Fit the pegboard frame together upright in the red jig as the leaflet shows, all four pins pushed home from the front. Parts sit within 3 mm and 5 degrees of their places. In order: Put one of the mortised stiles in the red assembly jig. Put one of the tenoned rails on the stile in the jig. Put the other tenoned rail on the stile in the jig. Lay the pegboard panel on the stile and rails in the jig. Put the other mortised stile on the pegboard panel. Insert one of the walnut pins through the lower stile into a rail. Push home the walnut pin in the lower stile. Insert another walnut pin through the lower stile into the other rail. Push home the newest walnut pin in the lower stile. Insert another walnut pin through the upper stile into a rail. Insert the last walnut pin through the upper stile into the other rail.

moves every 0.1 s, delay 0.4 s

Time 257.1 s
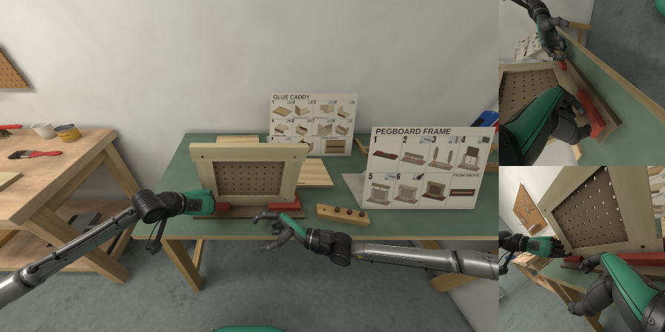C541 R506626316409539485477484596067t515506624i524588626m507588626r490540566l479539560e612564264 L460625342486571569402482498013t515474624i515434626m507457574r490460566l478461559e388581249 E500539

Ri499501500m500499500
Rt500496501i498505501m499487496 Li499499500
Rt500490500i495512500m498466480
Rt500485499i493515498m499461462
Rt501486498i494511497m501472459
Ri496506498 Li499498500
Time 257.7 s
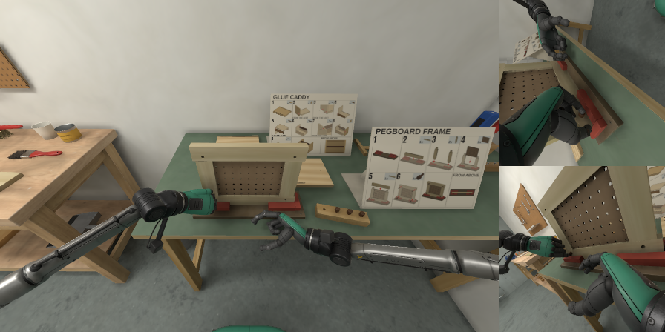C541 R506626317409539485477484596067t515506624i523588626m507587625r490540566l479539560e612564265 L460625343486571569402482499013t515474624i515434626m507457574r490460566l478461559e388581249 E500539

Rt500497499
Rm500499494
Rm500500495
hold
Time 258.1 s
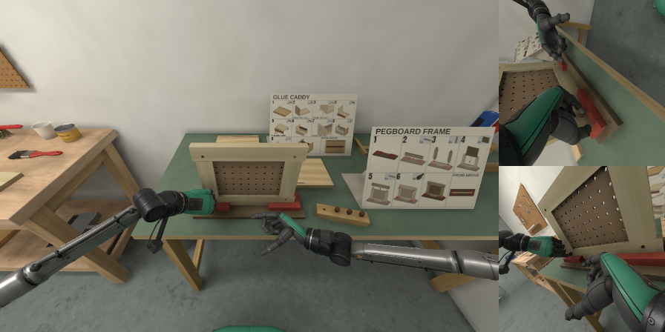C541 R506626317409539485477484596070t515489623i516604624m506545584r490540566l479539560e612564265 L460625343486571569402482499013t515474624i515434625m507457575r490460566l478461559e388581249 E500539

hold
hold
hold
hold
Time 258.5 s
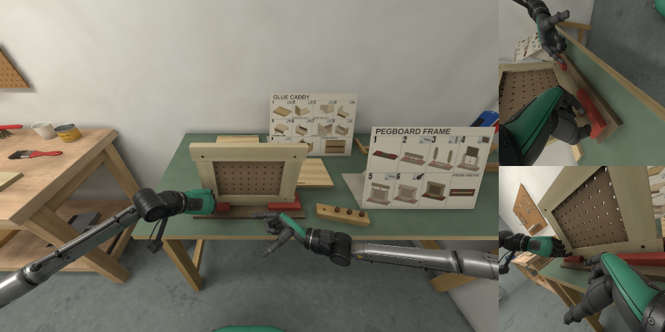C541 R506626317409539485477484596072t515488623i515606623m506543575r490540566l479539560e612564265 L460625343486571569402482499013t515474624i515434625m507457575r490460566l478461559e388581249 E500539

R494486501t500510502i500489502 L499499499
R489472502500501500500t500515502i500484502 L499499495
R486464502t500516501i500484501 L499499484500499500500
R487464501500502501500t500511500i500488500 L499498475498498499500i500501500
R487463501501502501500t500510500i500488500 L498495477495494495500
R489465502501502501500t500512500i500488500 L497491487492491491500e496497490
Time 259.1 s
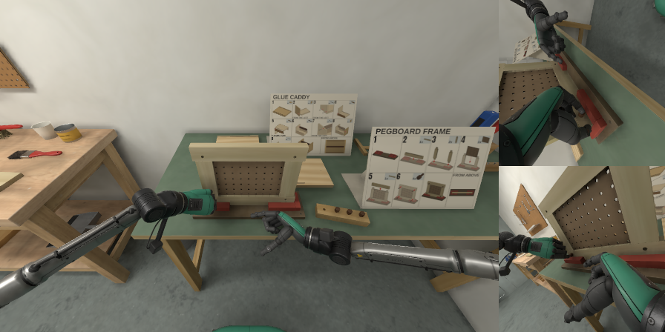C541 R504621317409538485478484596058t515496625i515596625m506543574r490540566l479539560e613563263 L460624342486570570402482498014t515474624i515432625m507457575r490460566l478461559e387581248 E500539

R493470503500502501500t500512500i500488500 L497491495492491491500
R497476503500502501500t500510500i500488500e499521477 L498493498493492493500
R499479501500502501500t500509500i500495500e497530470 L497494499494493494500
R505479502500504501500t500508500i500495500e496528469 L497493498493493493500
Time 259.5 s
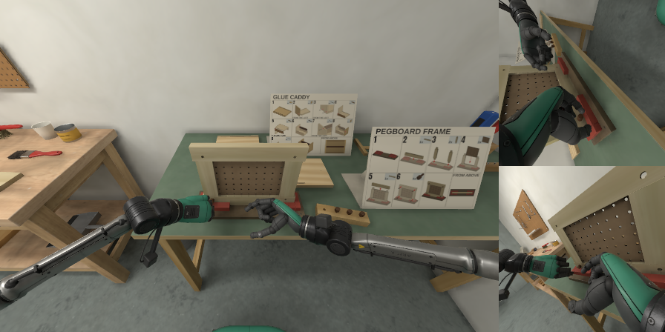C541 R499606318408538488480483597035t515511625i515579625m506543574r490540566l479539560e615564260 L459623334486575564401488492013t515474624i515433625m507457575r490460566l478461559e384578243 E500539

R515475504501506501500t501507498i501490498r500500499l500500499e500515471 L496491497492491491500
R524478507501508501500t500501500i500499500r500500501l501500500 L495490496490489490500
R531484508500509501500t500505499i500496499r500500501 L494489496489488489500
R535491507499510500500t501516496i502487496m500500498r500500498l500501498 L494489496489488489500
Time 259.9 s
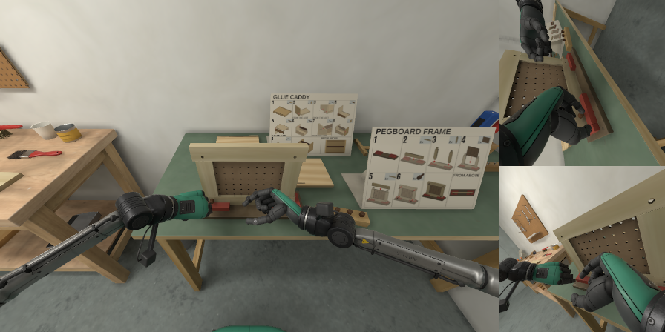C541 R499597318408537490483484597018t515523625i515570626m506543574r490540566l479539560e614573249 L458620332488582555402497482013t515474624i515433625m507457575r490460566l478461559e384578242 E500539

R537497506499510499500t500501500i499500500m500500501r500500499l500501500 L494490495490488489500
R537502505499509499500t500495501i499506501m500500501r500500501 L494490495490488489500
R536506505498509499500r500500501l500500501 L493491495489488489500
R536508505498509499500 L492491495489488489500
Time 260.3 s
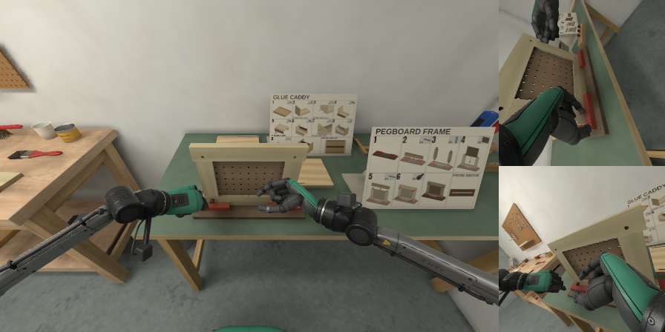C541 R511591322407537502496484599006t515531623i516562624m506543573r490540566l479539559e618572239 L456616330493591541406508466013t515474624i515433625m507457575r490460566l478461559e382576241 E500539

R536510505498509498500 L491492495489488489500
R536511504498508498500 L492492495489489489500
R536512504497508498500 L491493494489489489500
R535512504497509497500 L491494493489488489500
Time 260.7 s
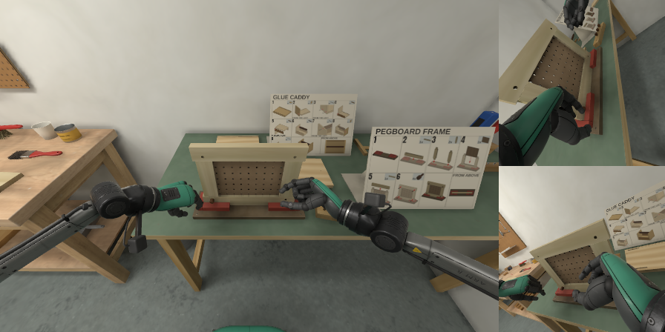C541 R526592324409539513508486599013t515527624i515567625m506543574r490540566l479540559e621565230 L454613328502596526415516449013t515474624i515433625m507457575r490460566l478461559e380573238 E500539

R535513504497509497500 L490494493489488489500
R535513504497509497500 L490495494489488489500
R535513504497508496500 L489495494489489489500
R535514504497508496500 L488496493489489489500
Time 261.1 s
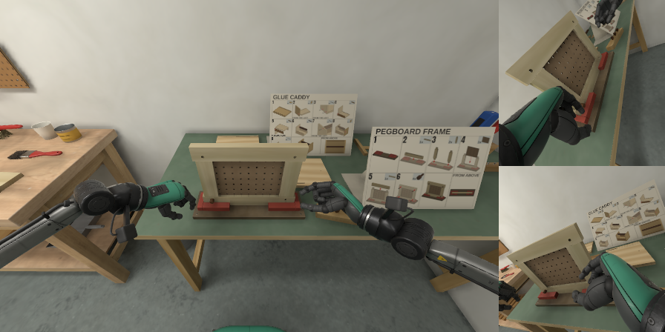C541 R541597326412543522519489598014t515526624i515567625m506543574r490540566l478540559e623560223 L451610325515598513428519433013t515474624i515433625m507457575r490460566l478461559e378570234 E500539

R535514504496508496500 L488497492489488489500
R534514504496508496500 L488498492489488489500
R534514504496508495500 L487498492490489489500
R534514504496508495500 L486498492490489489500
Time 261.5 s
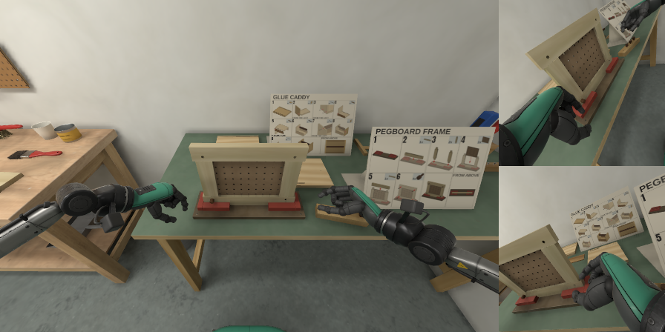C541 R555603328418548530530492595014t515526624i515567625m506543574r490540566l478540559e623558218 L447608322529596501443518420013t515474624i515433625m507457575r490460566l478461559e376567229 E500539

R533514504495508495500 L486498491489488489500
R533514504495508495500 L486499490489488489500
R533514504495508495500 L485499490489489489500
R534514504495508494500 L484500490489489489500
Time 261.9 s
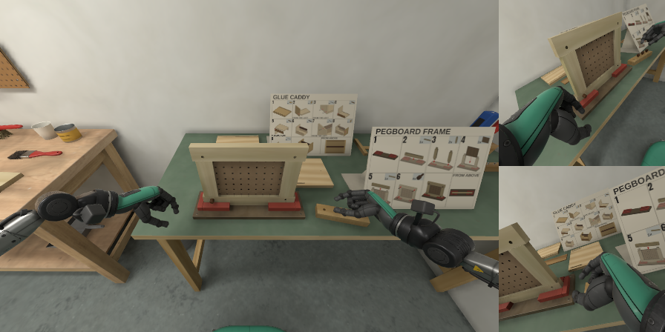C541 R569609330424555536540495592014t515526624i515567625m506543574r490540566l478540559e623558215 L442607318545589494460514409013t515474624i515433625m507457575r490460566l478461559e378569222 E500539

R534514504495508494500 L483500490489489488500
R533514504495507493500 L483500490489489488500
R533514504495507493500 L483500489489489489500
R528512504495507494500 L485500490491490491500
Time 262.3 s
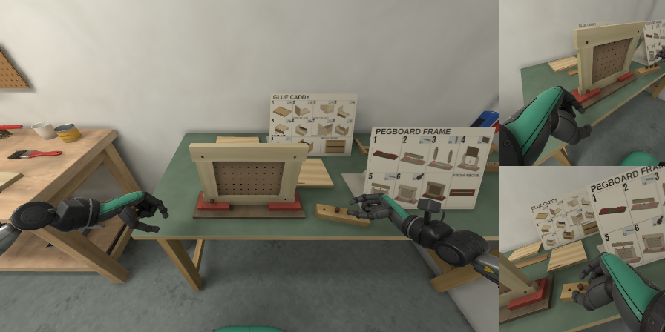C541 R583615331433563539550499587014t515526624i515567625m506543574r490540566l478540559e621560213 L437606314560580489477504403013t515474624i515433625m507457575r490460566l478461559e381572214 E500539

R516507502 L491500494495494495500
hold
R501500500
hold
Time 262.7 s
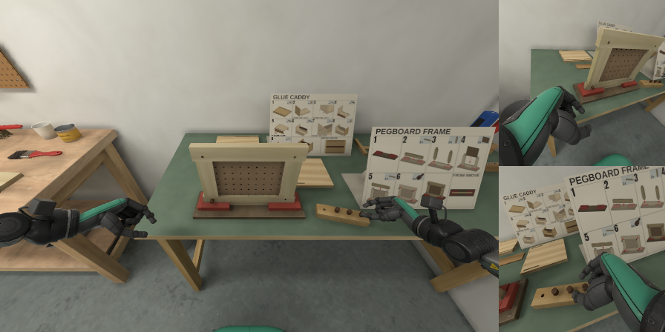C541 R597621333443571541558500582014t515526624i515567625m506543574r490540566l478540559e621563213 L430606309573568489492492401013t515474624i515433625m507457575r490460566l478461559e385574206 E500539

hold
R497506503
R495512505
R496515505
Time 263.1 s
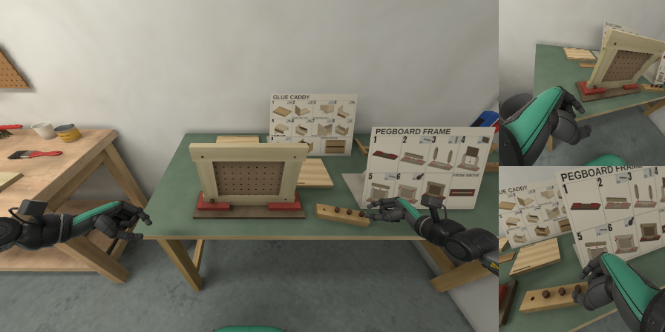C541 R598622333444572541559500581014t515526624i515567625m506543574r490540566l478540559e620563213 L430606309574567490494491401013t515474624i515433625m507457575r490460566l478461559e385575206 E500539

R498513502
R499509500
hold
hold
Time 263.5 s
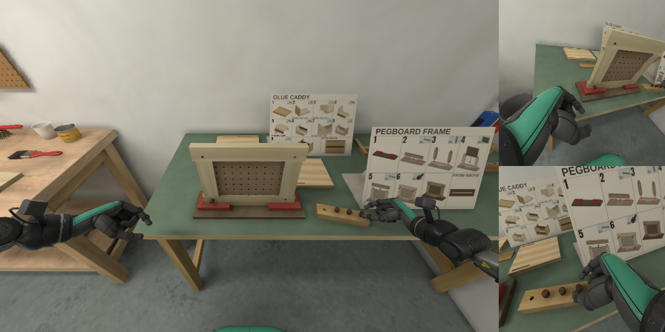C541 R597625335444572541559500581014t515526624i515567625m506543574r490540566l478540559e620566215 L430606309574567489494491401013t515474624i515433625m507457575r490460566l478461559e385575206 E500539

hold
hold
Rt500503500i500499500
Rt500505500i500497500
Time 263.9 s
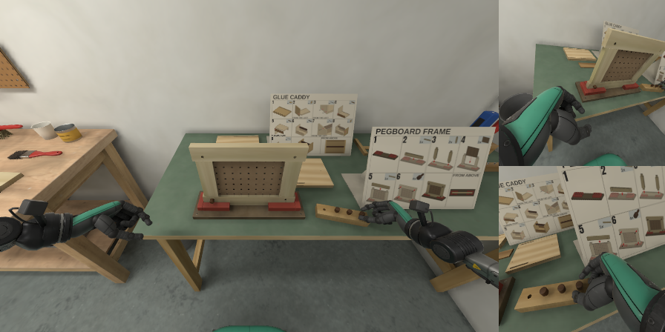C541 R597628335444572541559500581014t515526624i515567625m506543574r490540566l478540559e619567215 L430606309574567489494491401013t515474624i515433625m507457575r490460566l478461559e385575206 E500539

hold
Rt500504500i500497500
Rt500503500i500497500
Rt500503500i500497500
Rt499504500i500497500
Ri500496500
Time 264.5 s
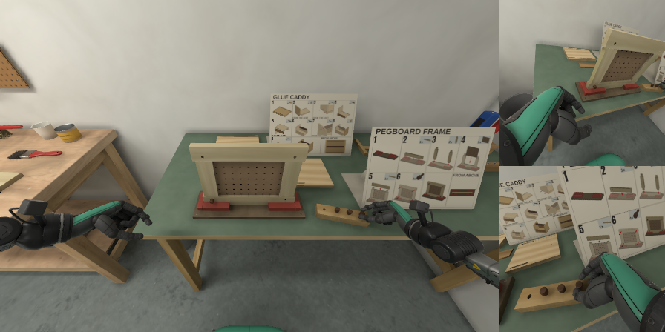C541 R597628335444572541559500581008t516531624i515565625m506543574r490540566l478540559e619567215 L430606309574567489494491401013t515474624i515433625m507457575r490460566l478461559e385575206 E500539

Rt499500500i499500500
Rt501504499i501496499m500500499r500500499
Rt501508497i501493497m500500497r500500497l501500497
hold
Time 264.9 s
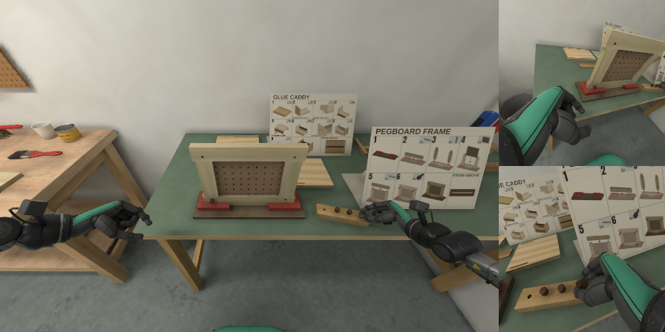C541 R597628335444572541559500581004t515534625i516562625m506543574r490540566l478540559e619567215 L430606309574567489494491401013t515474624i515433625m507457575r490460566l478461559e385575206 E500539

Rt501508498i501492498m500500497r500500497
Rm500500497r500500497l500500498
Rm500500497l500500498
Rm500500497r500500497l500500498
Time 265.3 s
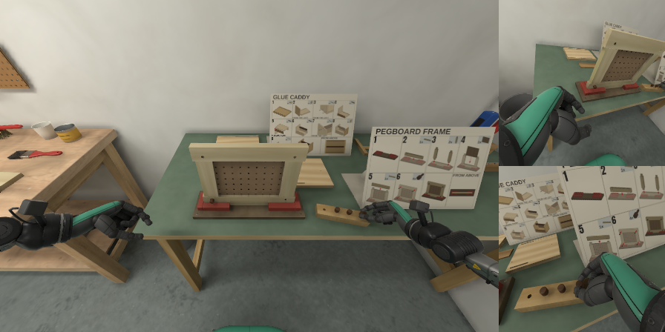C541 R597628335444572541559500581002t515535624i516561625m506544572r490540563l479540557e619567215 L430606309574567489494491401013t515474624i515433625m507457575r490460566l478461559e385575206 E500539

Rm500500497r500501497l501501498
R500497500 L501499500
R500484500m500500497r500501498l500501498 L505499501499500499500
R499472500500500502500 L509499502498500498500
R493470499502502509500m500500497r500501498l500500498 L511500503497499498500
